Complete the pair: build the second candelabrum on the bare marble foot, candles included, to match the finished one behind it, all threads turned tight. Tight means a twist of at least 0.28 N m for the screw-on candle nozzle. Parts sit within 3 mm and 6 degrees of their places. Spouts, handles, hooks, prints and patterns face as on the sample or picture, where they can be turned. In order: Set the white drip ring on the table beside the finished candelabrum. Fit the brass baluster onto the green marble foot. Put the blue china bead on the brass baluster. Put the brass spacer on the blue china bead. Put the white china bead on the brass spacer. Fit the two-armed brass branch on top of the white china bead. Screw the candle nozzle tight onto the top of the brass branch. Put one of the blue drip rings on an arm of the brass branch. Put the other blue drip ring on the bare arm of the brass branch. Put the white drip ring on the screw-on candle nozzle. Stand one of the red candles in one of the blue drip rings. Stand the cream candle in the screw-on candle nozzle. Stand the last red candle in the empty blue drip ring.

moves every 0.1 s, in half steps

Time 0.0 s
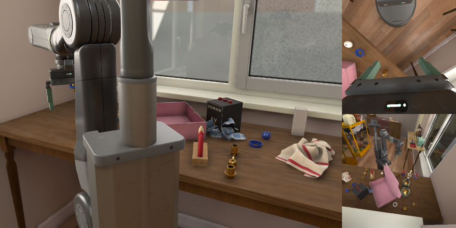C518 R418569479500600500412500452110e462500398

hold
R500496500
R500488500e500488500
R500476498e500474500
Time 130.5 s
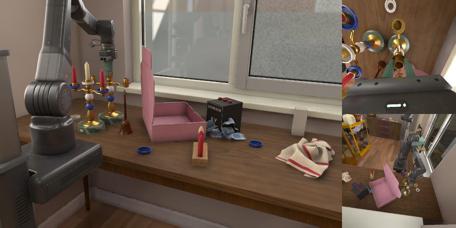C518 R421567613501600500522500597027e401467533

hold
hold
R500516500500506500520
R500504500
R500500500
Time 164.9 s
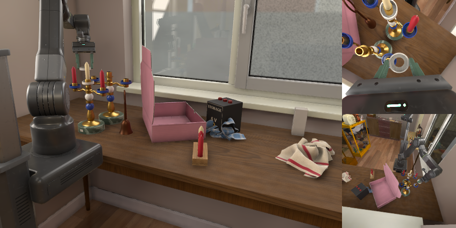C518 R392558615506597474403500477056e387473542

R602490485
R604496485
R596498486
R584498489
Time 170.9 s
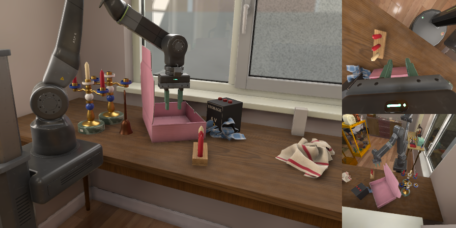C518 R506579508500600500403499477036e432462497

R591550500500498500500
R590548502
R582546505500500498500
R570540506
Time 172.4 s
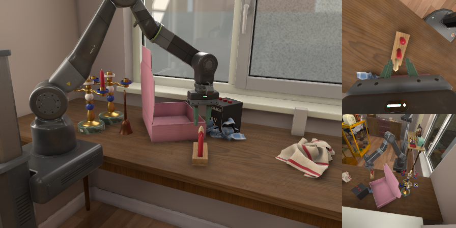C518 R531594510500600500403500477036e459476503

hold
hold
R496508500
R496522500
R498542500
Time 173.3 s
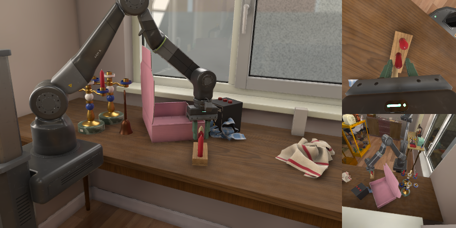C518 R531609510500600500403500477036e467483506

R498522500
R498510498
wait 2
R496498500500500500464
hold
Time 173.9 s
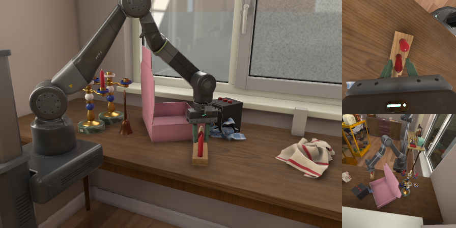C518 R531611510500600500403500477036e468484506

R498500500
hold
hold
hold
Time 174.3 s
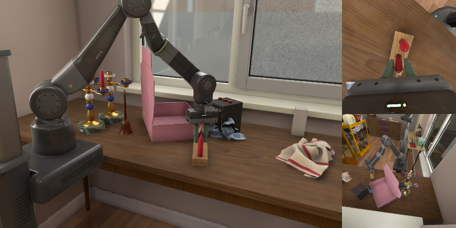C518 R531612510500600500403500477019e469484506

hold
hold
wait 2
R498486500
R496470500
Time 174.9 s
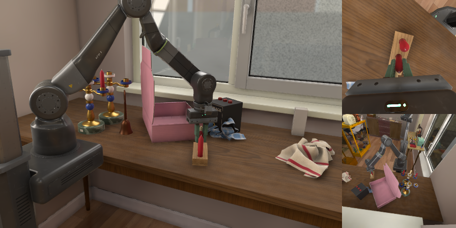C518 R531611510500600500403500477018e468484506

R490448499
R482430500
R458422501
R435424503
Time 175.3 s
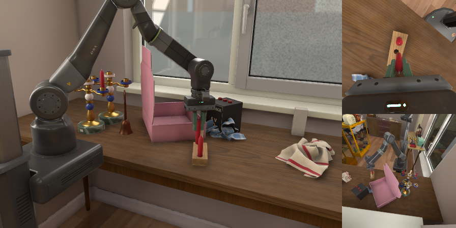C518 R526597510500600500403500477018e458475504

R423426504
R419430503
R415436505
R415438509
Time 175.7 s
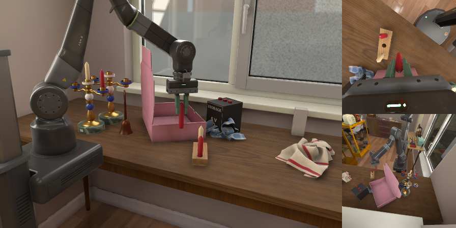C518 R509581511500600500403500477018e438464499

R412440511
R412444513
R410446514
R409446520
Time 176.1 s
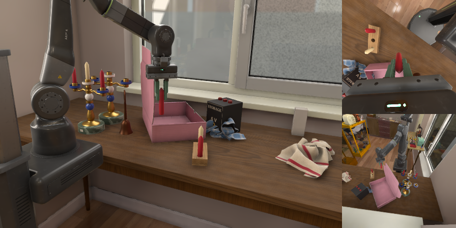C518 R492570513500600500403500477018e416457493

R410450529
R415456539
R422462556
R430468571
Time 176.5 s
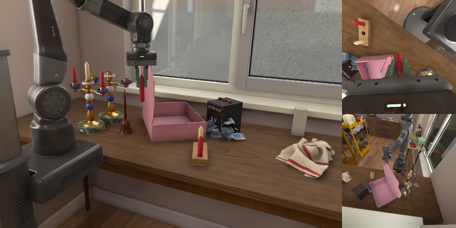C518 R473560520500600500403500477018e399455484

R443476584
R454484594
R463490601
R469494603
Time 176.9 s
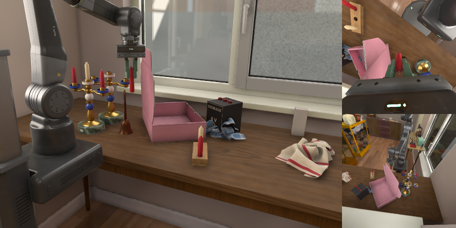C518 R459555541500600499403500477018e399455484

R471494603502500500500
R472496606
R472496606
R474496606
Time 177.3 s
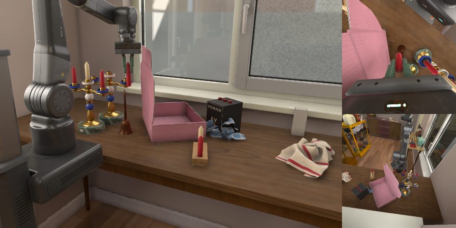C518 R453554563500600499403500477018e404456495

R475496604
R475496604
R475496604
R477496602
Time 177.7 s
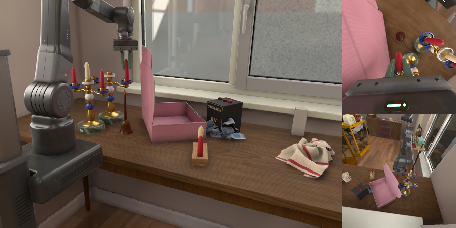C518 R448553584500600500403500477018e407459511

R478496592
R481496580
R486496557
R490498533
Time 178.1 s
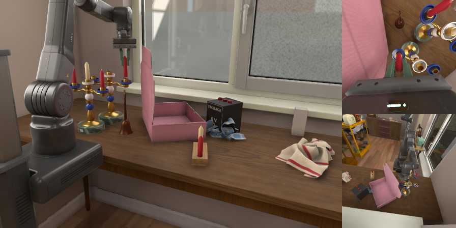C518 R443552605500600500403500477018e408464524

R495498511
hold
R500498498
hold
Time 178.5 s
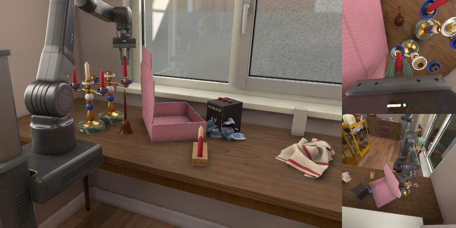C518 R442552607500600500403500477018e408464525

hold
hold
R501498494
R503498494
hold
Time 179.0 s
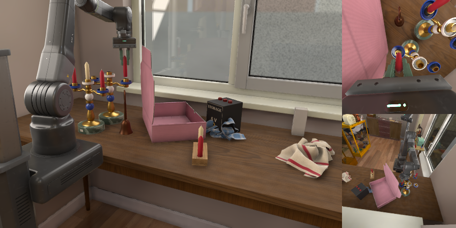C518 R443552606500600500403500477018e408464525

hold
hold
R498500496
R500504496
R502506496
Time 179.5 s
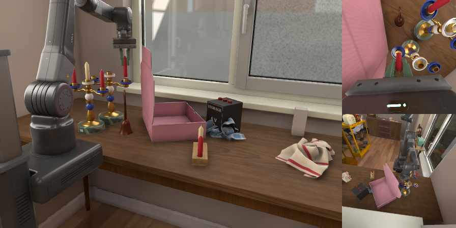C518 R443552606500600500403500477018e408464525

R502508496
R500508496
R498508498
R498508498
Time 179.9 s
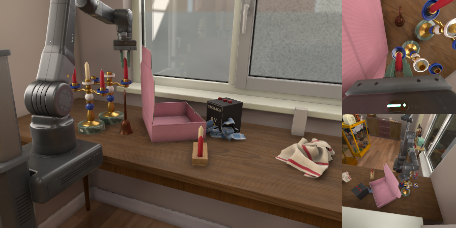C518 R443555606500600500403500477018e408464526

R498510498
R500510496
R500510496
R500510496
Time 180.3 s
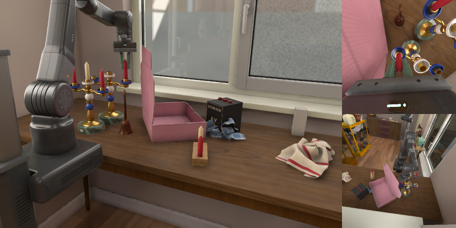C518 R443557606500600501403500477018e408465526

R500512496
R500512496
R500512496
R500512496
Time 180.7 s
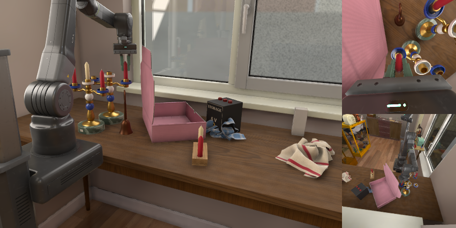C518 R443559606500600501403500477018e408465527

R500514496
R500514496
R500512496
R500514496
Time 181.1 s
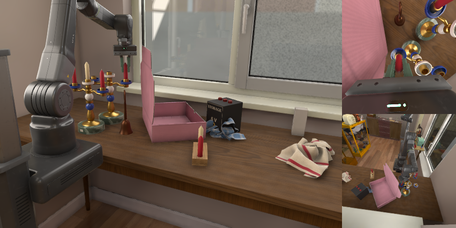C518 R443561606500600501403500477018e409465528

hold
hold
R500508496498500500514
R500502496498500500518
R500500496
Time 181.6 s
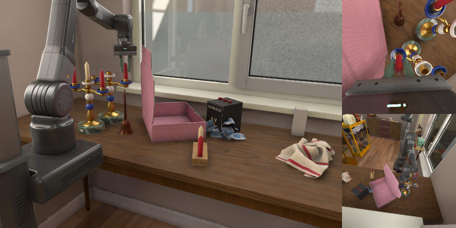C518 R443561606500600500403500477024e409465528

hold
hold
R498496498
R498486498
R500470498
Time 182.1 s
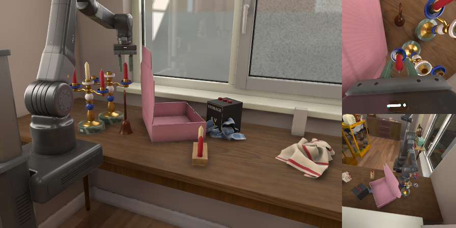C518 R443559606500600500403500477036e409465528

R503446494
R507426487
R517416470
R529416453
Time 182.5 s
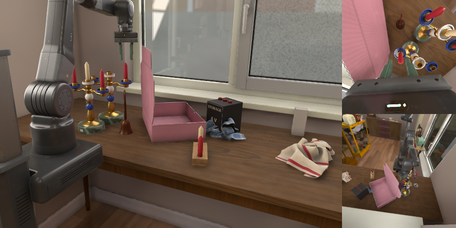C518 R446543602500600500403500477036e408463521

R540418444
R545424438
R549432437
R553438433
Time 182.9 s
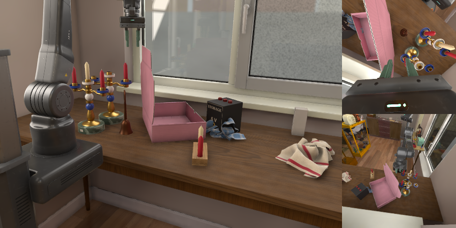C518 R457526588500600500403500477036e408459510

R562448432
R570460433
R577478436
R583492437
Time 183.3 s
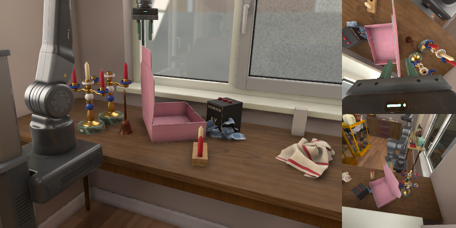C518 R473519574500600500403500477036e411458505

R583508439
R579524438
R573542440
R567554443
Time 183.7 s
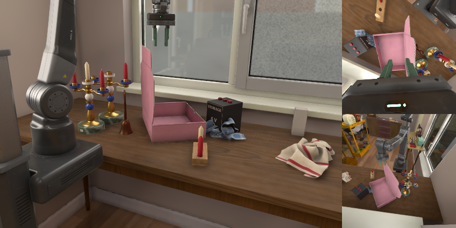C518 R491526561499600500403499477036e417459504

R560562446
R556568448
R552574449
R548578451
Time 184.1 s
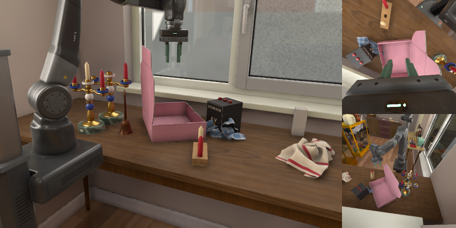C518 R504542549499600500403499477036e424461505

R545580453
R545578453
R543580454
R543582454
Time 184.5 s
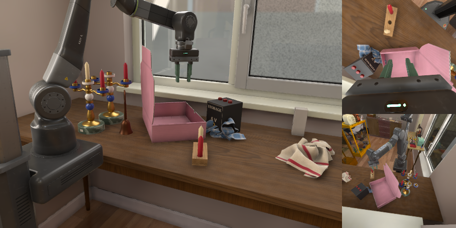C518 R514561539499600500403499477036e434464507

R543582454
R545580457
R543582456
R543582456
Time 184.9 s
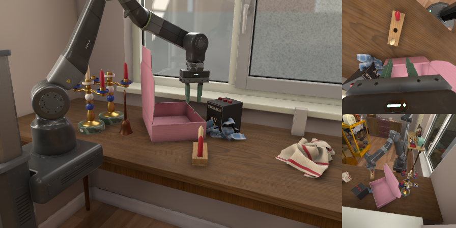C518 R525580529499600500403499477036e447470509

R539574460
R534566465
R523546474
R512528485
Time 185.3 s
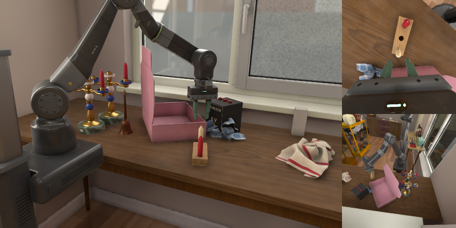C518 R532592523499600500403499477036e459477509

R503510492
hold
R498498500
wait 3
R496496500
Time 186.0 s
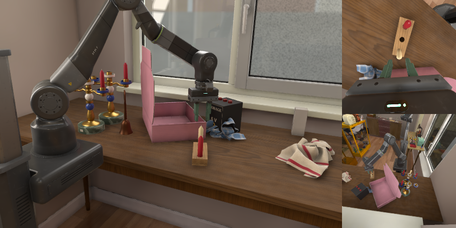C518 R532594522500600500403500477036e460478509

R496496502
R496498502
hold
hold
R496510498
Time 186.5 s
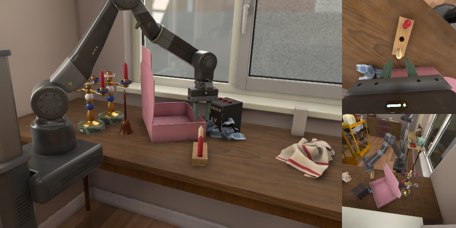C518 R532593523500600500403500477036e460478509

R496524498
R498542500
R498556500
R496556500
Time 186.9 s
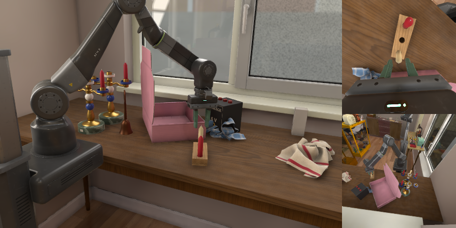C518 R532603522500600500403500477036e464482511

R496546500
R498532500
R498522498
R498510498
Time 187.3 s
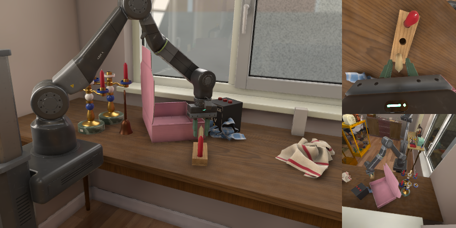C518 R532610523500600500403500477036e468486513

hold
hold
R496498500500500500464
hold
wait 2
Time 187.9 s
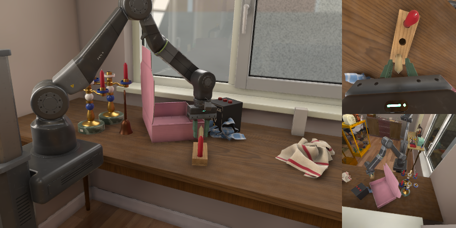C518 R532611522500600500403500477034e468486513

hold
hold
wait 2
R498486500
R496470500
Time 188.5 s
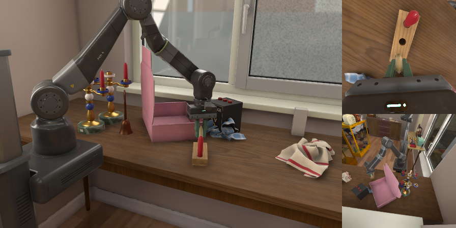C518 R532611522500600500403500477018e468486513

R490446495
R481428490
R460422480
R439422469
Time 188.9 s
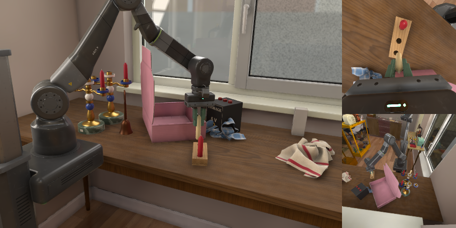C518 R528597520500600500403500477018e458477509

R427426464
R421430465
R416436473
R411440482
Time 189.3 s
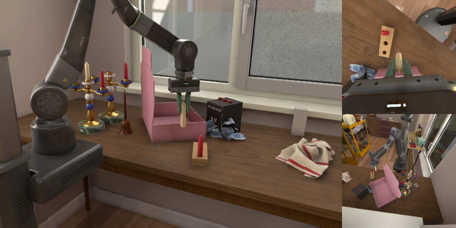C518 R511581513500600500403500477018e439465500

R408444492
R403448502
R402454514
R401458521502500500500
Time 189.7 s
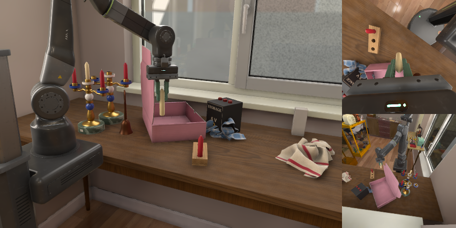C518 R490570513500600500403500477018e417457493

R404462534
R407466544
R413468557500500502500
R420470568
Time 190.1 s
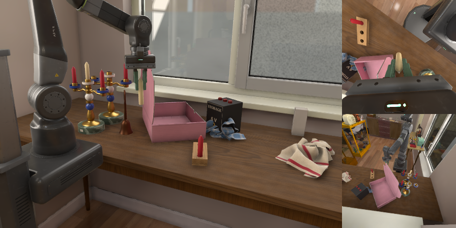C518 R469562522501600500403501477018e399455484

R429476577
R436478586
R444480592
R449482597
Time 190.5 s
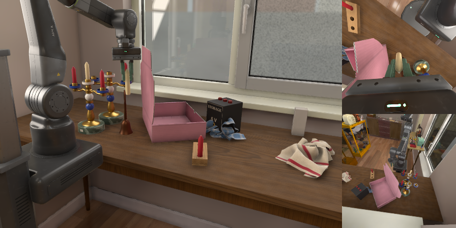C518 R455557540501600500403501477018e397455481

R453482600
R455484602
R455484602
R455484602
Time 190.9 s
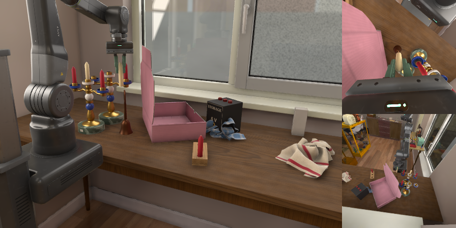C518 R444553561500600500403500477018e401455489

R455484602
R455486600
R455484600
R455484600
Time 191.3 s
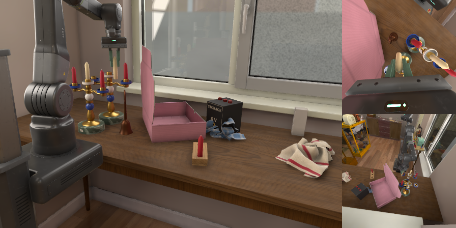C518 R435550580500600500403500477018e402457503

R455484598
R455484596
R458486588
R463488579
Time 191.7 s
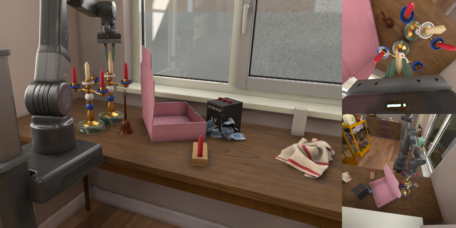C518 R424546604500600500403500477018e401461518

R474490556
R485492531
R493496511
hold
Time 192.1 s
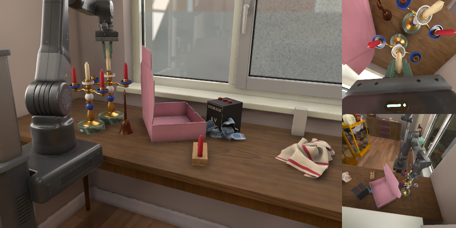C518 R420545613500600500403500477018e400464525

hold
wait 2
R500498496
R503498494
hold
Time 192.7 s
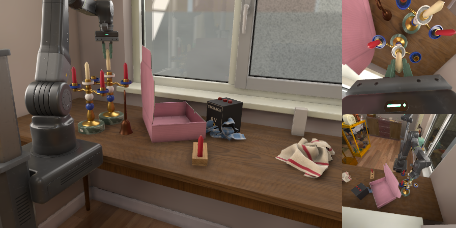C518 R420545613500600500403500477018e400464525

hold
hold
R502500496
R502504496
R500506496
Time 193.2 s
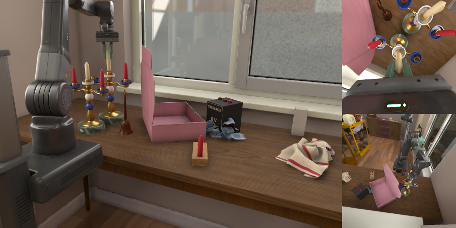C518 R421545613500600500403500477018e400463525

R500508496498500500500
R500508496
R500508496
R500508496
